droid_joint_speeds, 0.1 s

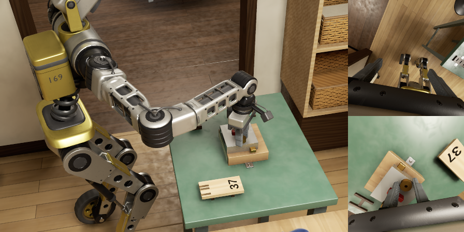R joints 75 84 -75 96 -91 91 -113, 386 -475 903, 0 0 -100, -82 -57 0, 33. L joints 145 43 -114 105 -49 96 -124, 360 183 1136, 0 0 -100, 0 -100 0, 110. Torso joints 363. Camera -181 -1343 1873, 29 71 -64, 90 -43 -7

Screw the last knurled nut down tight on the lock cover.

[-0.07, 0.00, 0.08, 0.00, -0.01, 0.01, -2.05, 0.70, 0.00, 0.00, 0.00, 0.00, 0.00, 0.00, 0.00, 0.00, 0.000]
